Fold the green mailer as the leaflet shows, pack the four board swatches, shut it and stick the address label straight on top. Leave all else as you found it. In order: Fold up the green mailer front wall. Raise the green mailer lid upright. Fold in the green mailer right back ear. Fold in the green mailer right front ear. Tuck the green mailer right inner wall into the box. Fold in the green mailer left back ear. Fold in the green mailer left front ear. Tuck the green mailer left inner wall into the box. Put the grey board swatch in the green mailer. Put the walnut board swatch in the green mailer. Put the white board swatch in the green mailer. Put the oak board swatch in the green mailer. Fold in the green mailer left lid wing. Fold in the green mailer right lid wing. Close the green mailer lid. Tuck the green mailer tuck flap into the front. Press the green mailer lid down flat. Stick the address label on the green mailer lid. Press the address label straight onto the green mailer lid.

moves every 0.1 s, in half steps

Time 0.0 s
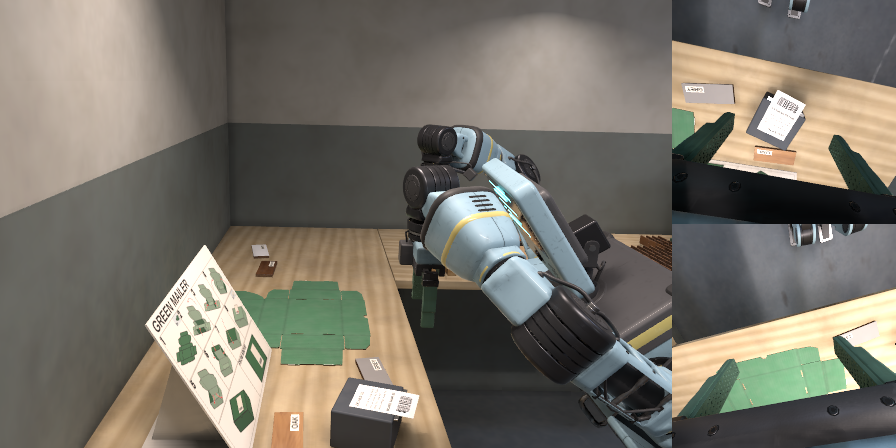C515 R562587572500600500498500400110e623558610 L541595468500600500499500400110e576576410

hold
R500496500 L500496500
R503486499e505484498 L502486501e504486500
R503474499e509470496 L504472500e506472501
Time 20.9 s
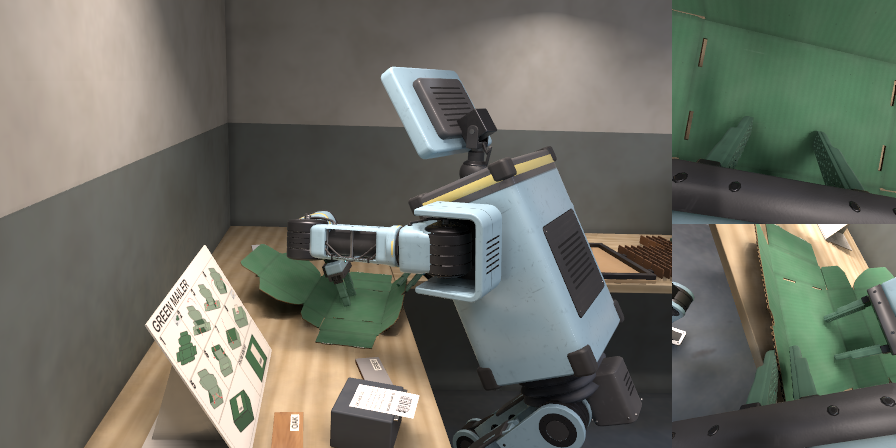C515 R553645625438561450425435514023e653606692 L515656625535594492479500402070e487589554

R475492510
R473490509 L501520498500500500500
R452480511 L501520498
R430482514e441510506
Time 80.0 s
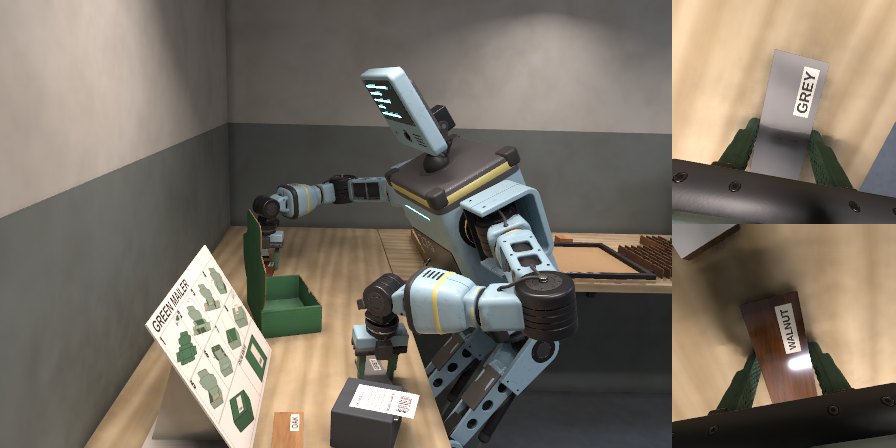C515 R446657691500600503600500499055e511594732 L527657517497598520598500519055e594590467

hold
R500494500 L500496500
R500466500e497484501 L500468500
R500434500e498474504 L500434500
R500420500e500472504 L500420500
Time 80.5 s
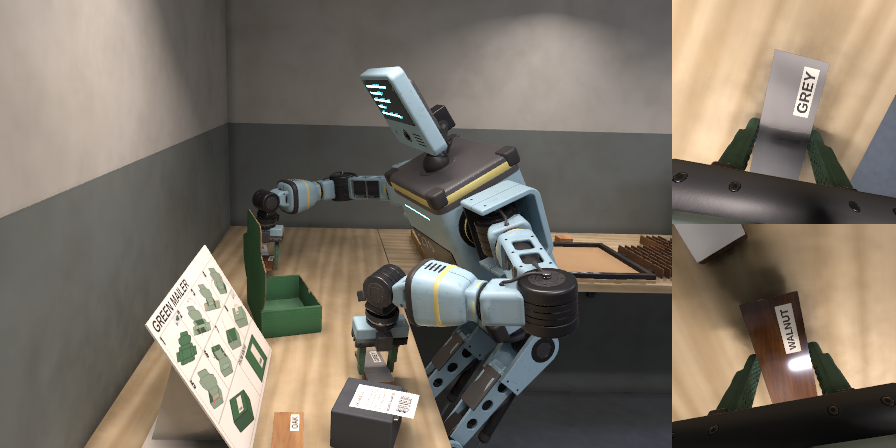C515 R446650691499600504600501499055e511591733 L527650517497598520598500519055e595588466

R500426500 L500426500
R500456500 L500456500
L500486500
R500498500
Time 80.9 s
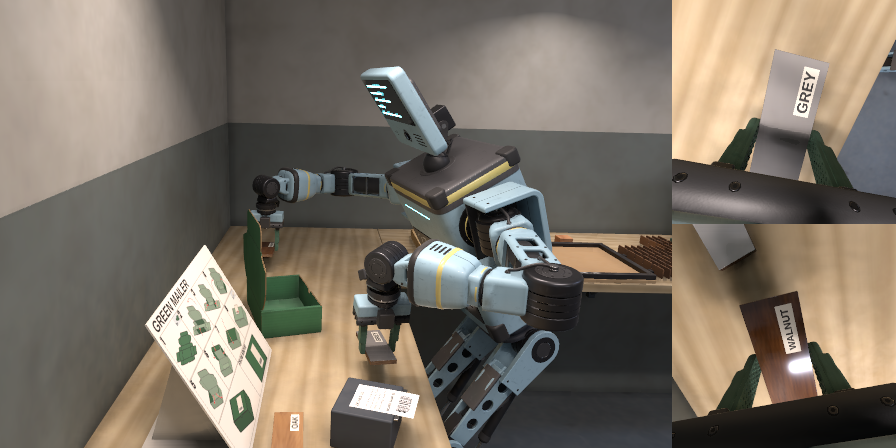C515 R446640691500600504600500499055e510588733 L527640517497598520598499519055e595586466

hold
R501498494500498500500 L494498504500498500500
R510490463498488499500 L458490526500494500500
R521480428498476499500 L420482547499490502500
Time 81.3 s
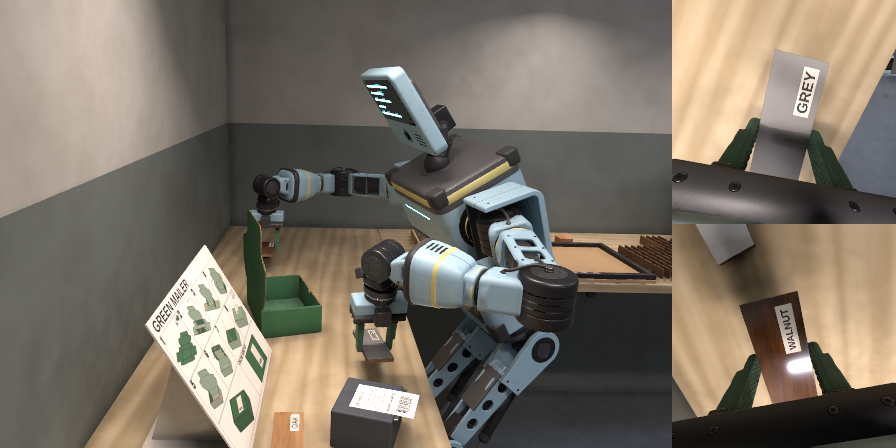C515 R447638688500600503600500503055e510588732 L523638519496598520598500521055e590587467

R524478413500472500500 L403478558499488502500
R525478412500472500500 L404476561499488502500e386506530
R527476413501470498500 L409478568500490500500e389498538
R526476419500472500500e469492464 L416482576500490500500
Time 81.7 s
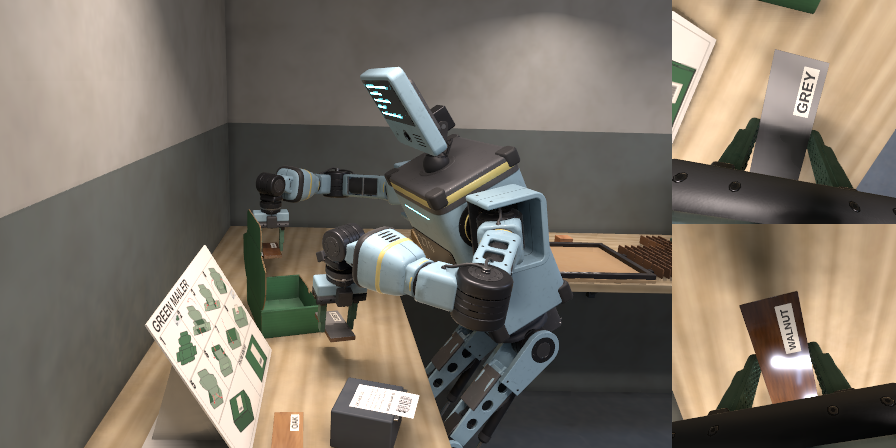C515 R453633669499600503597500525055e503588725 L502634533495598519596500529055e564589473

R516486450498484499500e483492480 L433490592501494503500
R506496483 L450498602
L458500604
L461500603
